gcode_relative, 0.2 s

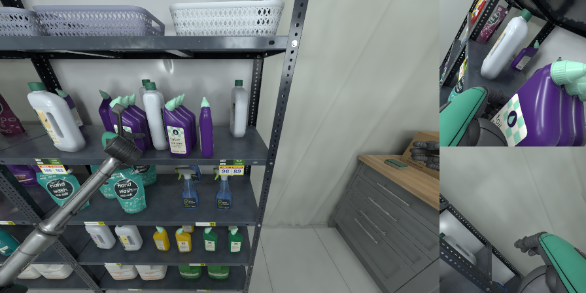R 331 -395 150, 56 79 -25, 82 -58 1, 96, tips 16 -18 120, 21 110 122, 4 111 123, -12 112 119, -28 109 99. L 599 351 83, 96 1 -27, 1 -100 -1, 79, tips 13 1 126, 20 -93 126, 3 -94 125, -13 -95 122, -28 -94 107. Base. Camera 93 2 299, 89 1 -46, 1 -100 0

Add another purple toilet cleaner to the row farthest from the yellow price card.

T2 G91 G1 X0.6 Y0.4 Z-6.1 A0.0 B0.0 C0.0 S63.9
